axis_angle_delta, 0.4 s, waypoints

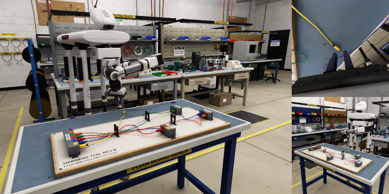R 469 -92 71, -14 30 -94, -90 -43 0, 21. Base. Camera 1488 -805 437, -71 66 -25, 68 73 -1

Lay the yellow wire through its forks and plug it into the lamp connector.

position: 0.9 1.9 -4.0; rotation: 0.00 -0.01 1.00 28.1
base: 0.0 0.0 0.0
